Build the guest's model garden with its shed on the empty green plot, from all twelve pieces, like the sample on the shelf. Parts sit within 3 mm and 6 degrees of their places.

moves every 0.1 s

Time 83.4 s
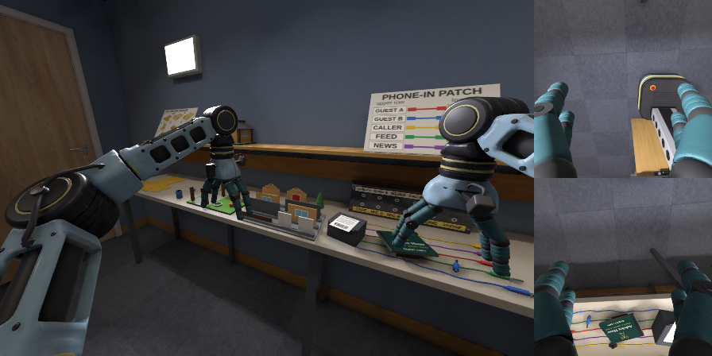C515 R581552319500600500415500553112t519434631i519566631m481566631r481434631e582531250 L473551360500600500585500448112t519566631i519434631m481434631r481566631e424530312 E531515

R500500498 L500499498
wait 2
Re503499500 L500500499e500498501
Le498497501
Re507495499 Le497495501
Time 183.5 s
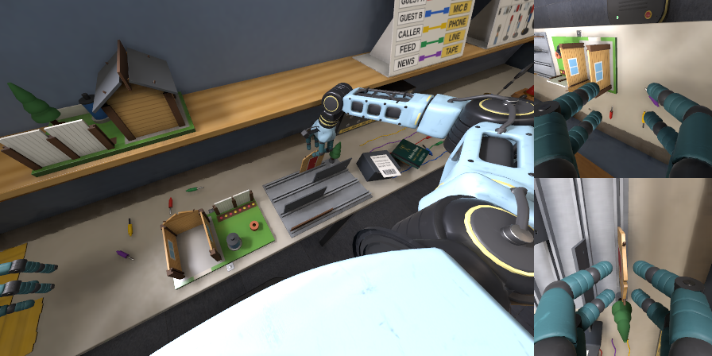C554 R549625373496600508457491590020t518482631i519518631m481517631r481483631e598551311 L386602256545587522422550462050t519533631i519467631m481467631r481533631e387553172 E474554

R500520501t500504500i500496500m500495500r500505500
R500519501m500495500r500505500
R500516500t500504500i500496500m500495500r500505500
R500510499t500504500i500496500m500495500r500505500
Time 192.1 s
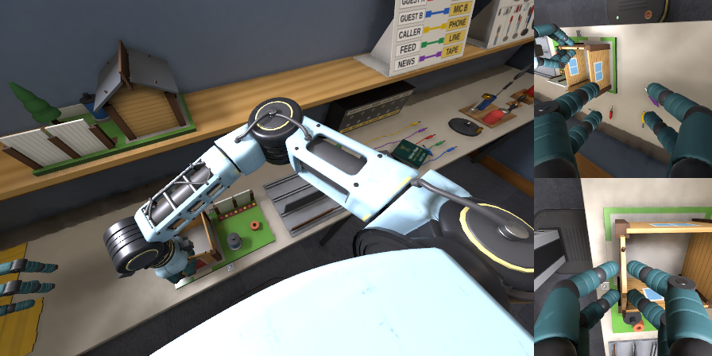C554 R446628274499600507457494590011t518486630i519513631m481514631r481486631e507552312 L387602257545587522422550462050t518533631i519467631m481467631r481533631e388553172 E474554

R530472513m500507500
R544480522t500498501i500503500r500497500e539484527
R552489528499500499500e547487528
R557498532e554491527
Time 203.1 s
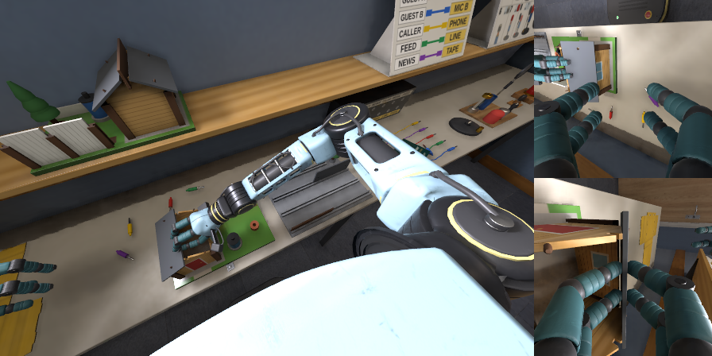C554 R439627286420547463459411478003t518492631i519511631m481511632r481491631e547565327 L387601256545587522422550462050t519533631i519467631m481467631r481533631e388553172 E474554

R510494503t500486500i500513500m500512499r500486500
R520490508t500488500i500511500m500510499r500488500
R533485515499504497500t500492500i500506500m500507500r500492500
R543483521497507494500i500501500m500502500
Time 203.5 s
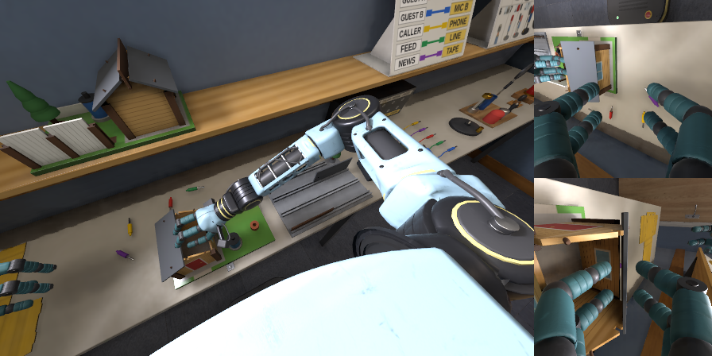C554 R445624288420547464458412479026t518479631i519522631m481521631r481480631e553560328 L387601256545587522422550462050t519533631i519467631m481467631r481533631e388553172 E474554

R551486526496512491500
R555491529495514488500
R557496531495516487500
R556499532495516486500
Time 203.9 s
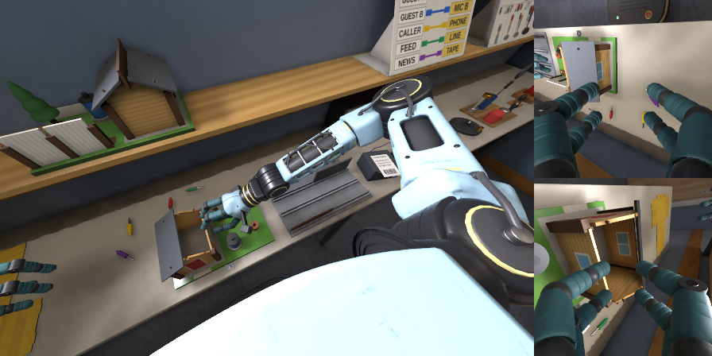C554 R463621299421556474444417491026t518479631i519521631m481521631r481479631e570550327 L387601256545587522422550462050t519533631i519467631m481467631r481533631e387553172 E474554

R553501530495516487500
R550503530496515488500e528466485
R549503530496515488500e540487479
R552503531495515487500e554508470
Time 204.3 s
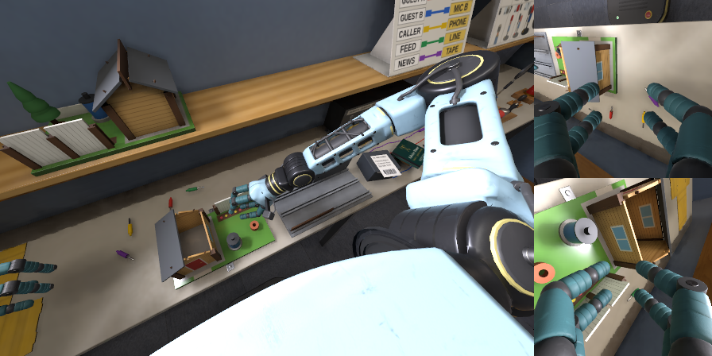C554 R481622310426566486433426507026t518479631i519521631m481521631r481479631e583540321 L387602256545587522422550462050t519533631i519467631m481467631r481533631e388553172 E474554

R555504531495515487500e559524462
R557504532495515487500e557529457
R557504533495515487500e546526458
R558504534495515487500e535520459
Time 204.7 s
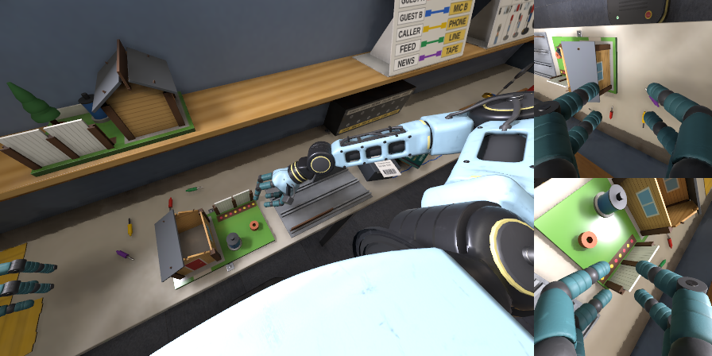C554 R500623321435576494426438524026t518479631i519521631m481521631r481479631e602548307 L386601256545587522422550462050t519533631i519467631m481467631r481533631e387553172 E474554

R557504534495516487500
R557505534495516487500
R557505534495516486500e515506477
R557505535496516486500e511503483
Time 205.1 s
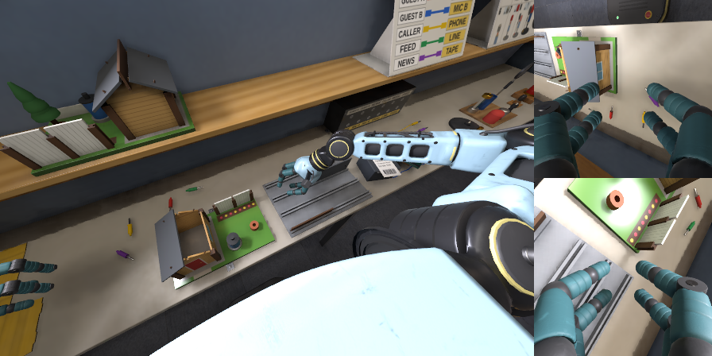C554 R520625333446584500424451542026t518479631i519521631m481521631r481479631e611553295 L386602257545587522422550462050t518533631i519467631m481467631r481533631e387553172 E474554

R557505535496516486500e507500488
R557506535495517486500e505500493
R557505535495517486500e503499497
R557505535495517486500
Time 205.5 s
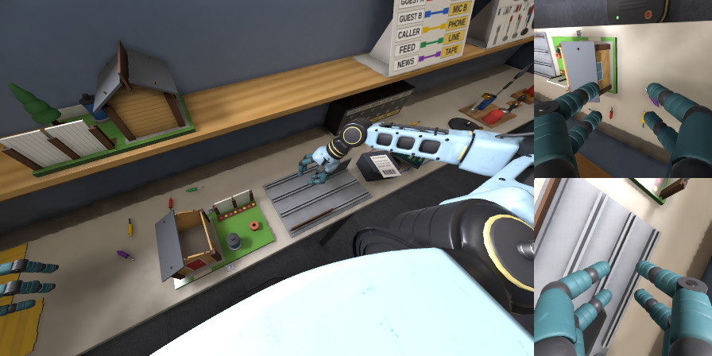C554 R540628346460592504427466559026t518479631i519521631m481521631r481479631e613554292 L386602257545587522422550462050t519533631i519467631m481467631r481533631e387553172 E474554

R557505535496517486500
R556504535496517485500
R556504534495517485500
R556503534495517485500
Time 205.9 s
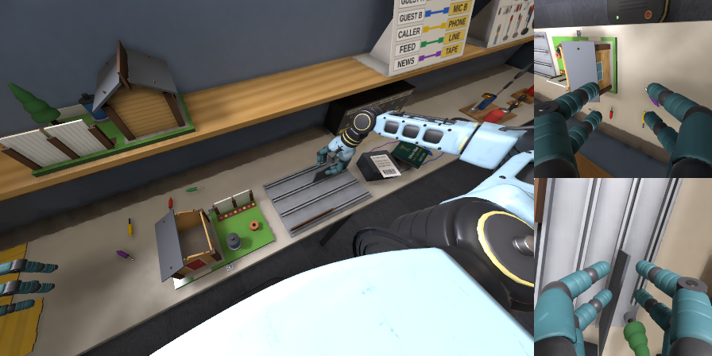C554 R560629358477597505436481574026t518479631i519521631m481521631r481479631e612553294 L386602257545587522422550462050t519533631i519467631m481467631r481533631e387553172 E474554

R555504533495518485500
R553505531496518485500
R543506525497515487500
R529507517498512489500
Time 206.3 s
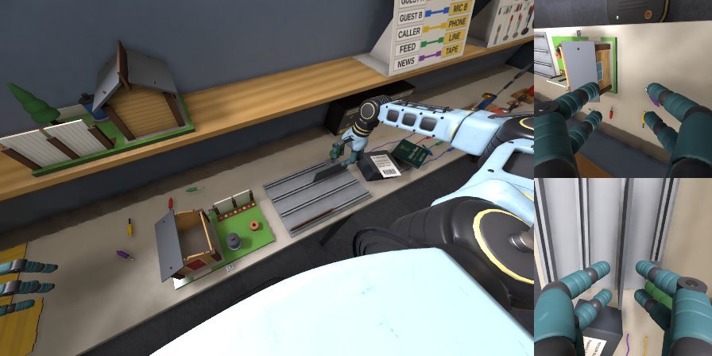C554 R578632368493600501450495587026t518479631i519521631m481521631r481479631e608551300 L386602256545587522422550462050t519533631i519467631m481467631r481533631e387553172 E474554

R516506509499508492500
R508503504
hold
hold
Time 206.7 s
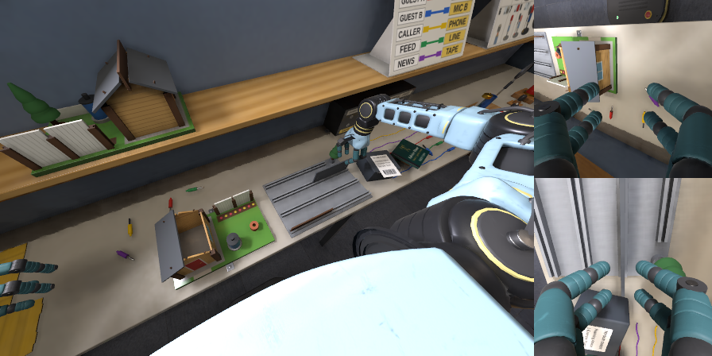C554 R582633371500600500456500590026t518479631i519521631m481521631r481479631e606551303 L386602256545587522422550462050t519533631i519467631m481467631r481533631e387553172 E474554

R500499499500500500500
hold
Rm500499500r500501500
R500505499t500504500i500496500m500495500r500505500
R500512499
R500517499t500504500i500496500m500495500r500505500
